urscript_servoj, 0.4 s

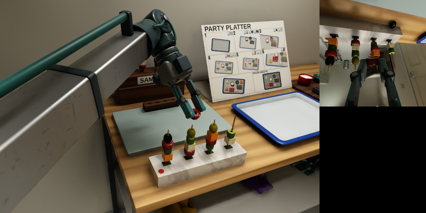R joints 44 98 175 175 -41 -112 -70, 480 -618 146, -63 -25 -74, 28 -96 8, 26. Torso joints 579. Base. Camera 70 -347 442, 79 -34 -52, -38 -92 3
servoj([0.7765, 1.7019, 0.175, 0.175, -0.7208, -1.9483, -1.2274])
rq_move(186)
set_torso([0.579])
set_base([0.000, 0.000, 0.0000])

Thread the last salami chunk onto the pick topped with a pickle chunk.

servoj([0.7912, 1.6969, 0.182, 0.181, -1.0378, -1.8756, -1.4851])
rq_move(199)
